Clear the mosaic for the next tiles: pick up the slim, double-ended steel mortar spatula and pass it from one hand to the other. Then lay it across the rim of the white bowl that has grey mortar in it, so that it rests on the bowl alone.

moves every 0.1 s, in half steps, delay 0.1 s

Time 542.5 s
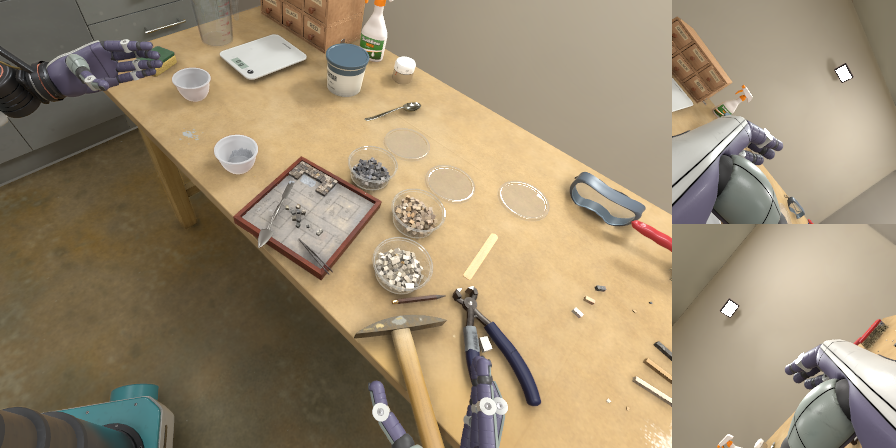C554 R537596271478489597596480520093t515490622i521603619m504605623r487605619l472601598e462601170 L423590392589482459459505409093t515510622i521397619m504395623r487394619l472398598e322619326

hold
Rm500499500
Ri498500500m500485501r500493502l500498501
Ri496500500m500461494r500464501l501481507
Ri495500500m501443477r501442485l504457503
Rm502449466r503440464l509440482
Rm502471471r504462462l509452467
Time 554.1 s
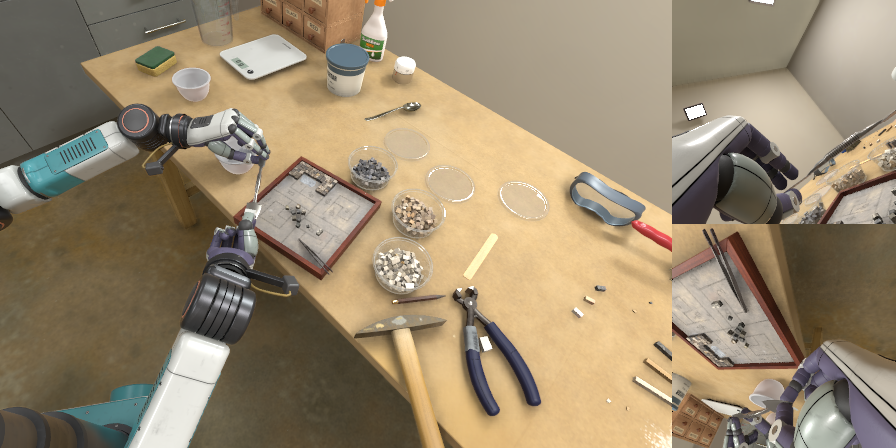C554 R478625345505483598481597518000t518541603i520552602m507533570r492529565l483531557e446632224 L477626380581559494441581499004t515461622i524442622m506443623r491468578l482468570e357634345

L500500500i500499500m500505500
Lt500502500m500501500
Lm500500499
L500498500t500501499
Li500498501
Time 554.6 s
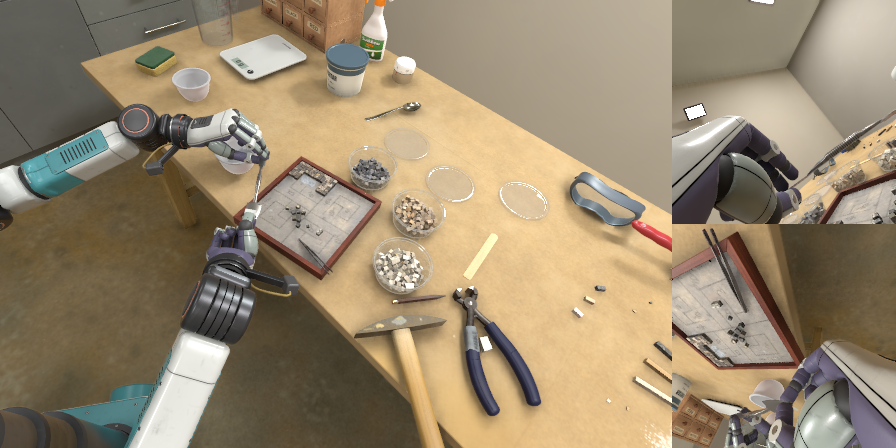C554 R478625345505483598481597518000t518541603i520552602m507533570r492529565l483531557e446632224 L478626380581559494441581499004t515462622i524441622m507444623r491468578l482468570e357634345

Lt501492497m499505498r500501499l501500499
Lt502485494i499502499m499508497r500501496l501501497
Lt502480492i499507498m499510496l502501496
Lt502483492i499506498m499510495r500501496l502501496
Lt502485493m499511494r500501496l502500496
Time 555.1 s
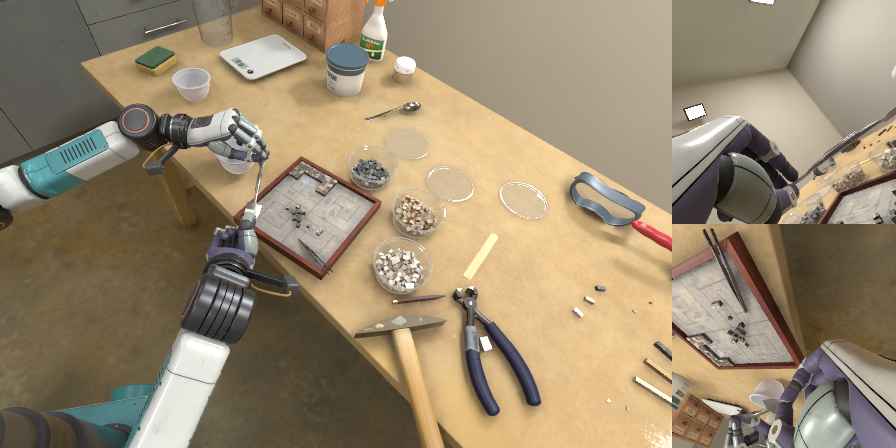C554 R478625345505483598481597518000t518541603i520552602m507533570r492529565l483531557e446632224 L478626380581559494441581499000t515457621i523444621m506445623r492469575l483469566e357634345

Lm500513494r500501496l501501496
Lm500512494r500501496l501501496
R499498499 Lr500501496l501501496
Rt501505497i501496497 Lr500501496
Rt500500499i500500499r500499500 Lr500501496
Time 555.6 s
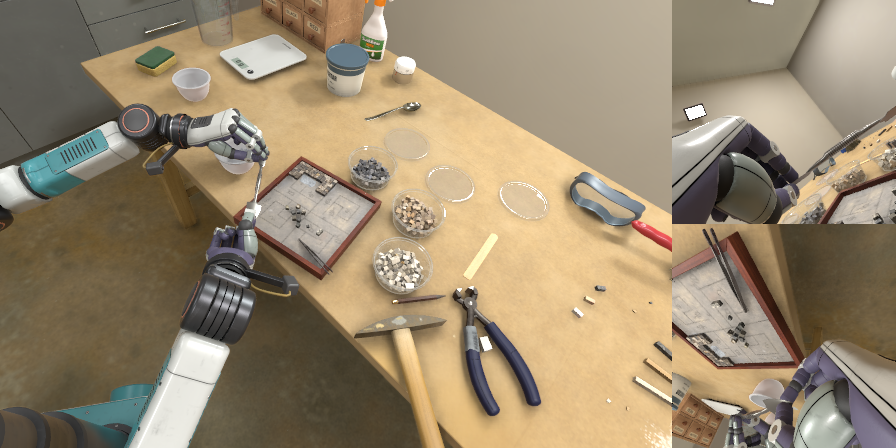C554 R478625345505483598481597518000t518541603i520552602m507533570r492529565l483531557e446632224 L478626380581558494441581499000t515457621i522445621m506445623r492471569l484470560e357634345

Rt500499500i500501500r500499500 Lr500501496l500499499
Rr500500499
Rt500499500r500501500
Rt500499501i500501500 Lm499512494r500500497l500499499
Rt499496500i499504501m500500501
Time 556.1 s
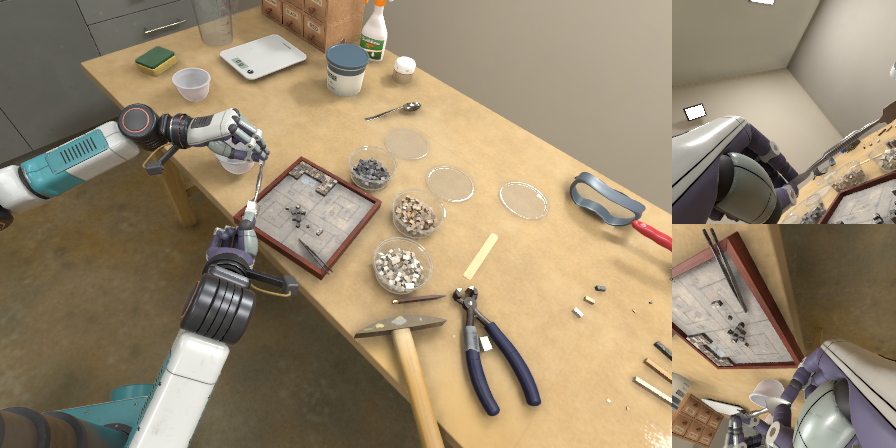C554 R478625345505483598481597518000t519538604i520554602m507533570r492529565l483531557e446632224 L478626380581559494441581499000t515456620i523444621m505445623r492472566l483469558e357634345

Rt498493498i498511502m500502505r499501506l500499505
Rt499490498i498511502m500501510r499501507l500501509 Lt502487494r500499498
Rt500494500i499506501m500502512r499501505l500501506 Li499505498r500499498
Rt501498502m500501507r500501503l500501504
Rt500502501m499502504r500501503l500501502
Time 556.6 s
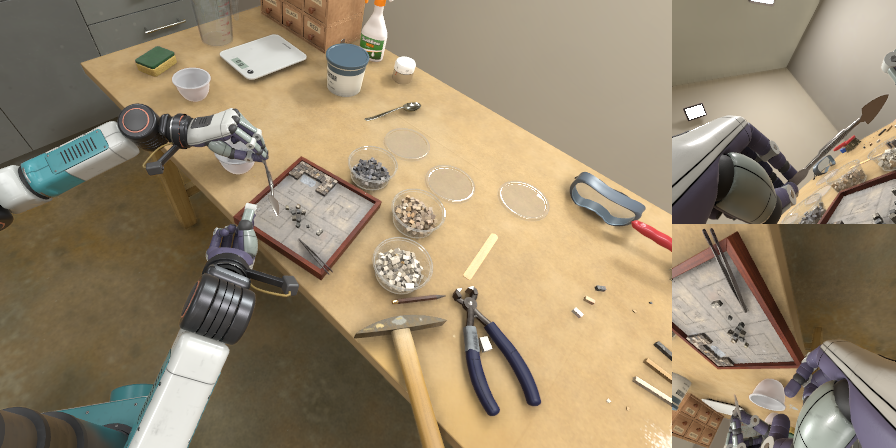C554 R478625345505483598481597518006t518529603i518565605m507535582r492530573l482531564e446632224 L478626380581559494441581499000t515456620i522442621m504448622r492471564l483469557e357634345

R500500494m499501503r500501503l500501502 Lt500488495
R499502482m500501503r500501503l500501502
R499504467499502501500t500501500m500501503r500500503l500501505 L496498504500498503500
R497506458496504499500m500501503 L490498510500494506500
R497506458492508494500 L480498523501490510500
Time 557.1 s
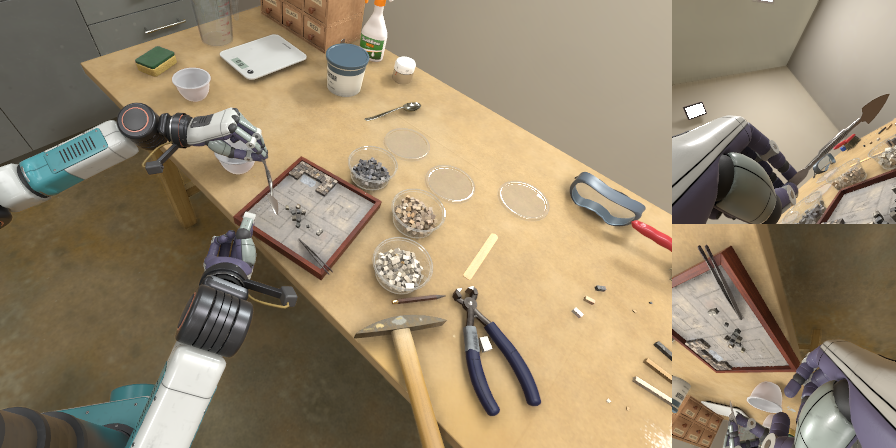C554 R477626339506484599482597516004t517531604i518565605m506536586r492531578l482532569e445633219 L477626381580560495439580498000t515456620i522442621m504448622r492471564l483469556e355633347

R496504465483514489500 L469498537503484514500
R494502472479518487500e469516506 L456498552503478514500
R493500476477520486500e442528533 L446500565504476510500
R494498477477522486500e434528544 L442504572504476507500
R497498480477522486500e441520545 L441508574506476503500
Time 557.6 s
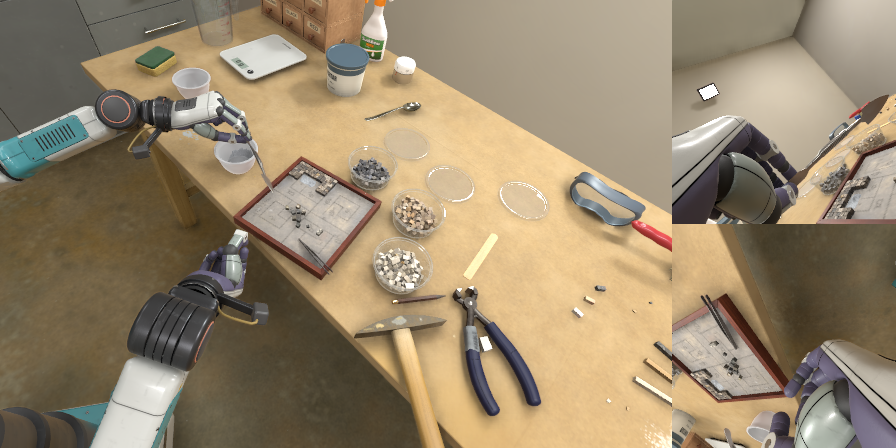C554 R477628331521501598495600500004t517531604i518565605m506536587r492531578l482532570e434638221 L464626397572568512433573488000t515456620i522442621m504448622r492471564l483469556e346627349

R497500486480518489500e455514540 L442512569506474497500
R497500492486512492500e469508528 L445516567506472492500
R500500494493508496500e480504517 L453520555507474487500t499489495i499506499
R500498497 L465522538507476484500
L477522523507480484500
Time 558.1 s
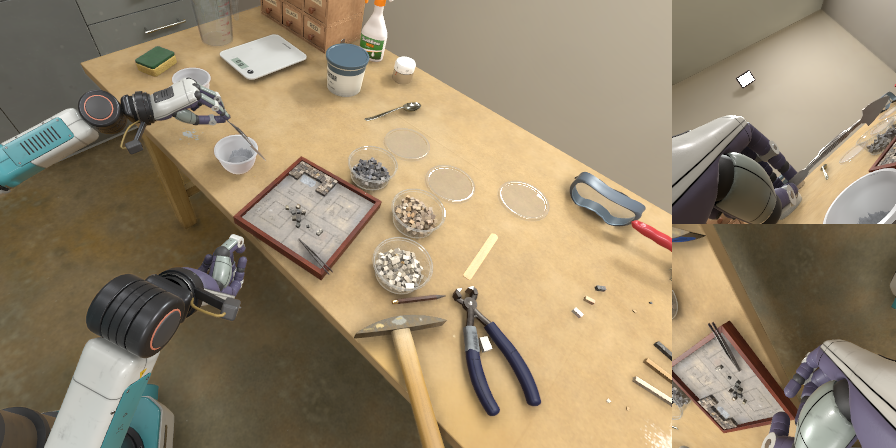C554 R477628328532510594500599489004t517531604i518565605m506536587r492531578l482532570e427641227 L451631414572561533444579477000t514456620i522443622m504448622r492471564l483469556e345632339

L490518510504486487500
R500500500499500499500 L497512503503492492500
hold
R499500499500500500500
hold
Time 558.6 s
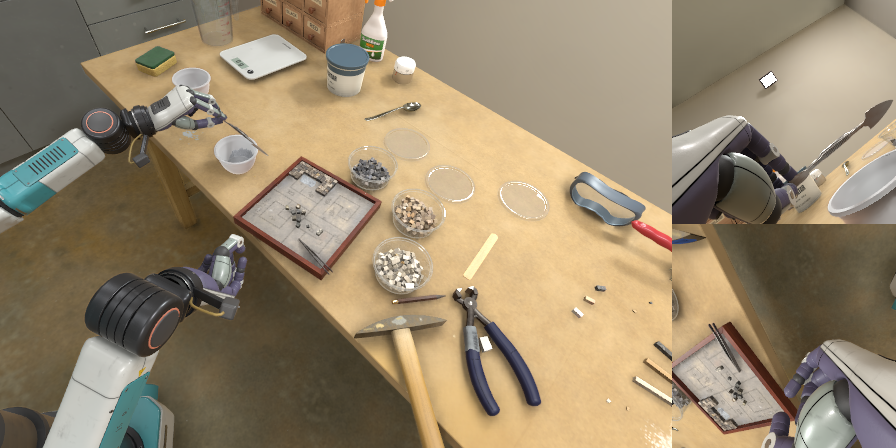C554 R477628328532510594501599489004t517531604i518565605m506536587r492531578l482532570e427640228 L450633416574555539451584475000t514456621i522443622m504448622r492471564l483469556e351637331

R500498500
hold
L500500500
R500498500
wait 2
Lt498489495i500506498
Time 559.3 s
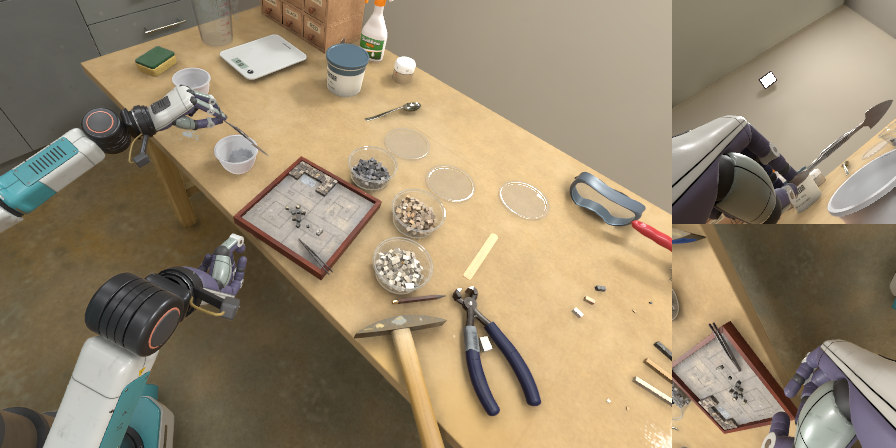C554 R477628328532510594501599489004t517531604i518565605m506536587r492531578l482532570e427640228 L450633416574555539451583475000t514456621i522443622m504448622r492471564l483469556e351637331

hold
hold
L497502497503502500500
L494506494504502499500
L493512493508502497500
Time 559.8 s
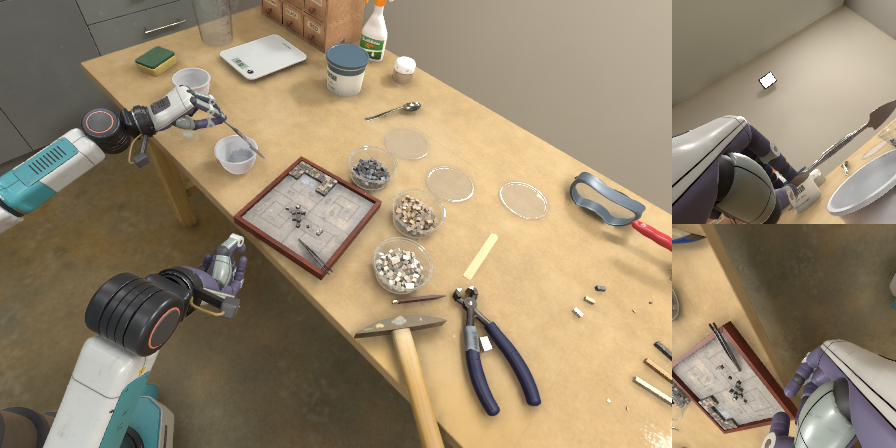C554 R477628328532510594501599489004t517531604i518565605m506536587r492531578l482532570e427640228 L450634415574554539451584477000t514457621i523444621m504448622r492471564l483469556e352638329

L493514490513504496500
L494514492514506497500
L493516493514506497500
L494514494513504496500
L497512494510502496500
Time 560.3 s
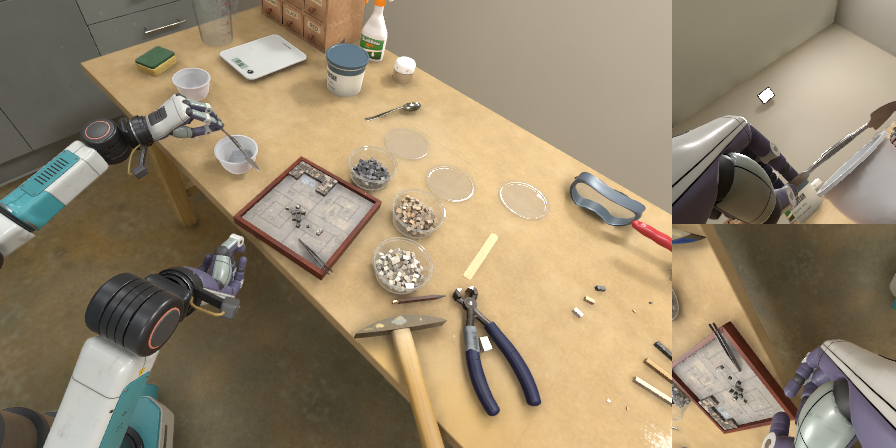C554 R477628328532510594501599489004t517531604i518565605m506536587r492531578l482532570e427640228 L448638413577547542453587489000t514457621i523444621m504448622r492471564l483469556e361642322

L497512497i499506498
L497512497
L499506499
hold
hold
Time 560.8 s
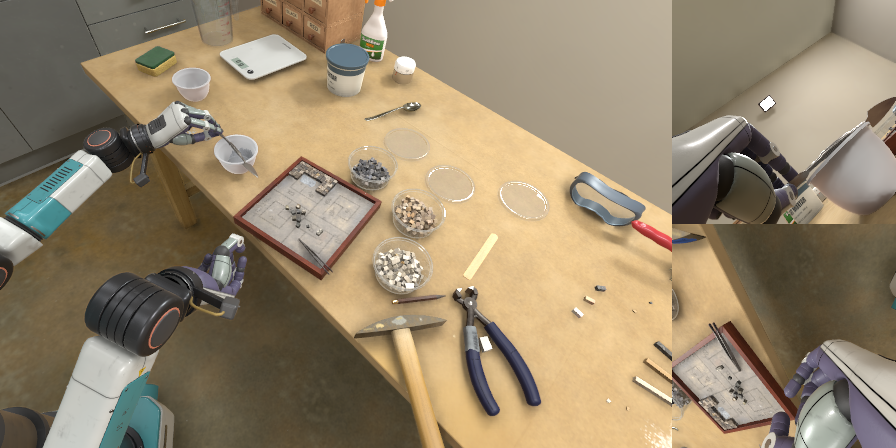C554 R477628328532510594501599489004t517531604i518565605m506536587r492531578l482532570e427640228 L448640413578545543454588492000t514457621i522444621m504448622r492471564l483469556e363643321

hold
hold
R499500499
hold
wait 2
Lt499494498i499503499m501505498
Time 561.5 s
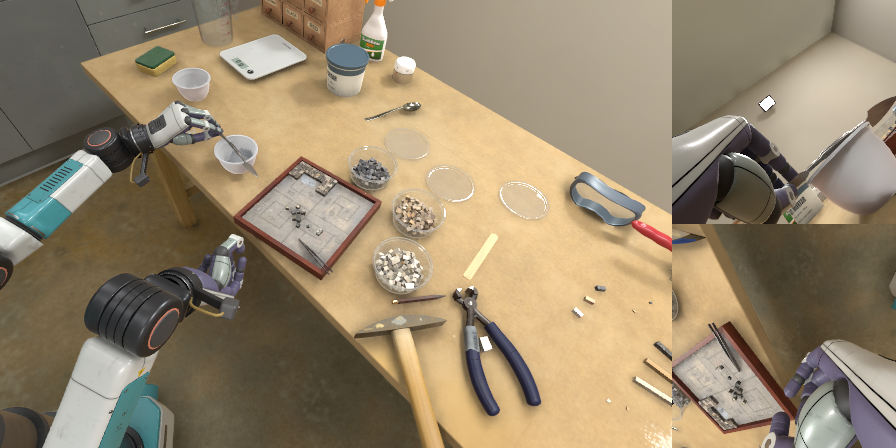C554 R477628328532510594501599489004t517531604i518565605m506536587r492531578l482532570e427640228 L448640413578545543454588492000t514457621i522444621m504448622r492471564l483469556e363643321

Lt499500500i500499500m500501500r500500499
Lt500501500m500499500r499500500
Lr499500500
Lt500501499i500499500m500499499r500500499
Lr500500499
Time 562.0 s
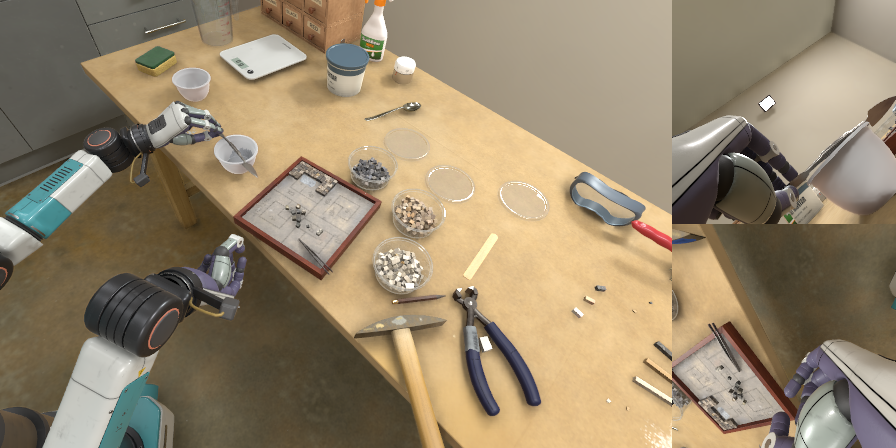C554 R477628328532510594501599489004t517531604i518565605m506536587r492531578l482532570e427640228 L448640413578545543454588492000t514459621i522442621m504446622r492471565l483469557e363643321

Lt500505500i500495501m499495500r501500500
Lt501508501i501492501m500492501r500500503l499499504
Lt501508501i501492501m502492501r499499509l499500506
Ll500500510
Lr499498508l500499507
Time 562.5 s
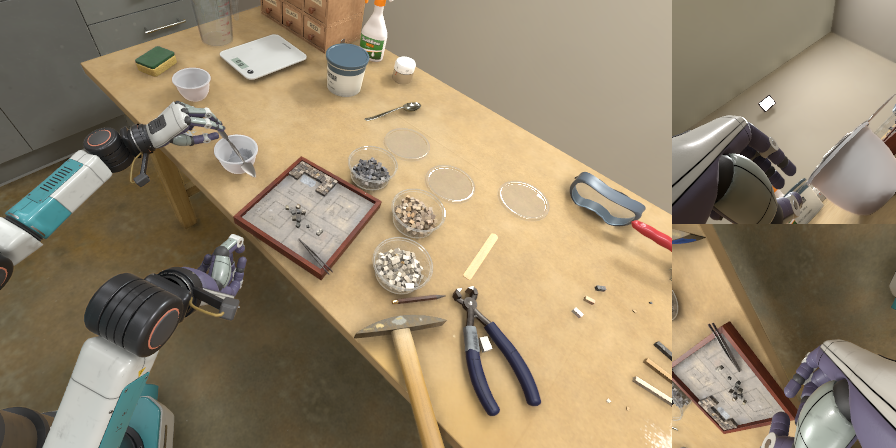C554 R477628328532510594501599489004t517531604i518565605m506536587r492531578l482532570e427640228 L448640413578545543454588492017t515467621i523434623m505437623r492471572l482469563e363643321

Lm501499500
L496498496t500501500i500501500r500499503l500499502
L487498490i500502500l500500504
L480494483i500503500
L475490477499500501500l500500502
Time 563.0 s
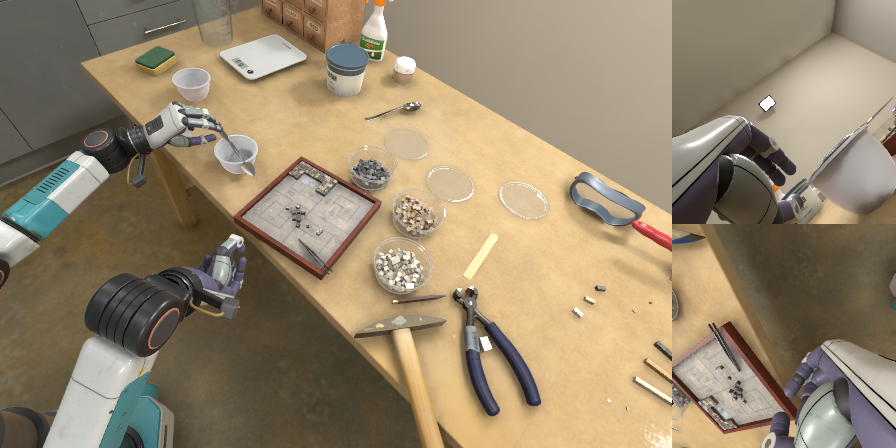C554 R477628328532510594501599489004t517531604i518565605m506536587r492531578l482532570e427640228 L445640411578545543454588492018t515468621i523435623m506436623r491469578l482468569e361643319

L470486476492498503500l500500501
L467482476480492509500e424474489
L469474480473488513500e390452514
L470470487472488511500e369426547
L477468489475490509500e374410567
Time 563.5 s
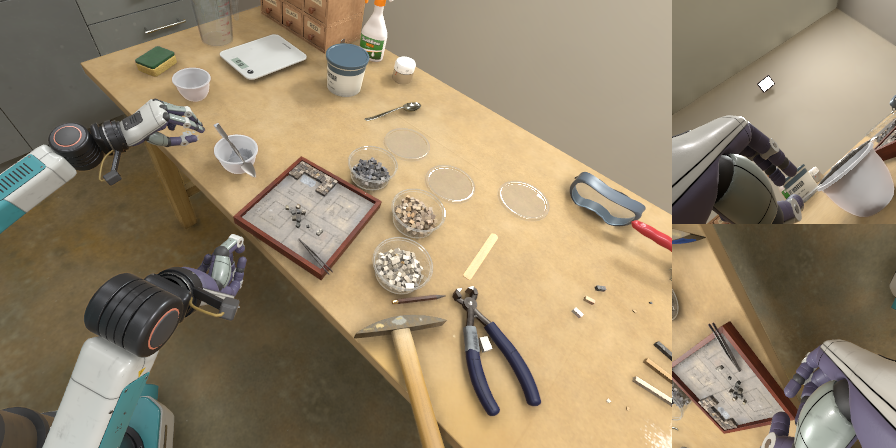C554 R477628328532510594501599489004t517531604i518565605m506536587r492531578l482532570e427640228 L437635405571559540448581473017t515469621i523436623m506436623r491469578l482468570e337632321

L484466487480492506500e428440538
L487464493482494504500e489492497
L484468499482492507500e527526473
L482472504483490506500
L482470504486492506500
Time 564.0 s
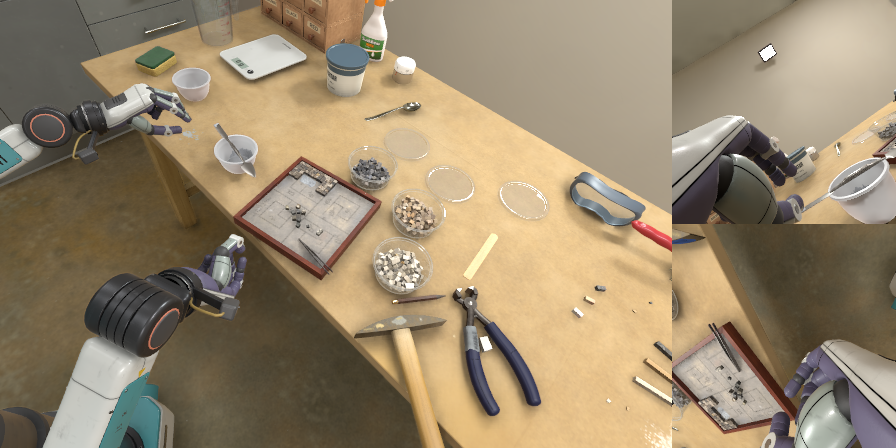C554 R477628328532510594501599489004t517531604i518565605m506536587r492531578l482532570e427640228 L432627404564569534446571455017t515469621i523436623m506436623r491469578l482468570e332629322

L487478501490496504500
L494490500496498501500
hold
hold
hold
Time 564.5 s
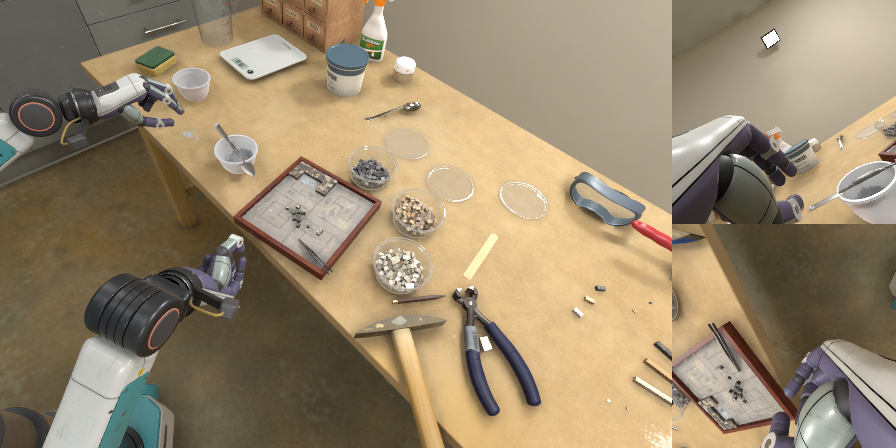C554 R477628328532510594501599489004t517531604i518565605m506536587r492531578l482532570e427640228 L430624404562572532445568451017t515469621i523436623m506436623r491469578l482468570e334630321

hold
hold
hold
hold
hold
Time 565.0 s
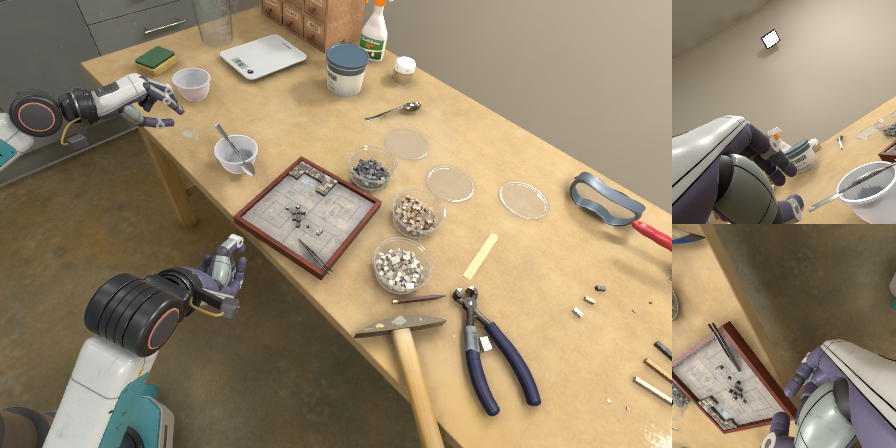C554 R477628328532510594501599489004t517531604i518565605m506536587r492531578l482532570e427640228 L430624404562572532446568451017t515469621i523436623m506436623r491469578l482468570e334630321

hold
hold
hold
hold
hold
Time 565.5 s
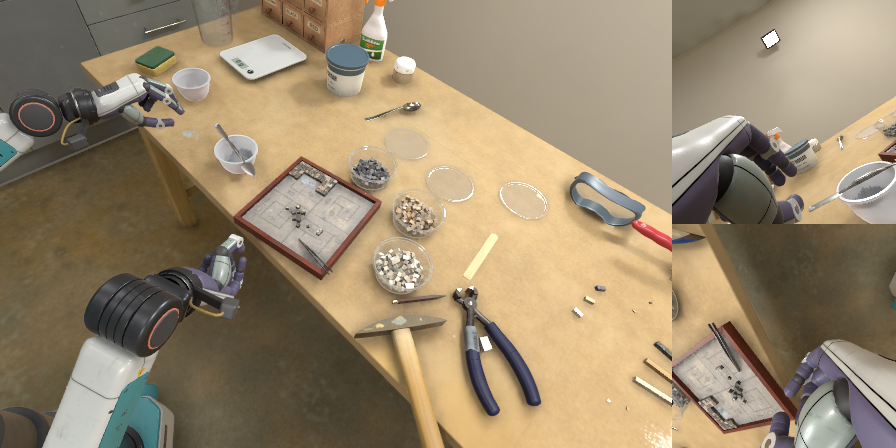C554 R477628328532510594501599489004t517531604i518565605m506536587r492531578l482532570e427640228 L430624404562572532446568451017t515469621i523436623m506436623r491469578l482468570e334630321

done
